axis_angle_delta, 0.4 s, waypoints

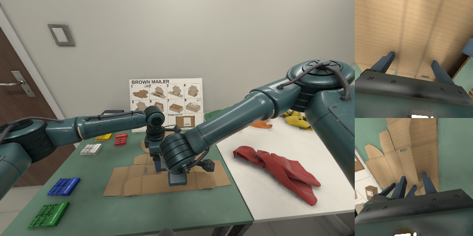R 379 -21 53, 43 -1 -90, -90 -1 -43, 40. L 467 46 15, 0 0 -100, -100 -2 0, 98. Base. Camera 116 -7 428, 85 -6 -52, -8 -100 0

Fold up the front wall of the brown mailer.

right position: 0.7 0.0 -2.1; rotation: 0.34 -0.94 -0.10 0.6; gripper: 4.0
left position: -0.4 -0.1 -1.8; rotation: 0.70 0.28 -0.65 0.7; gripper: 10.0
base: 0.0 0.0 0.0
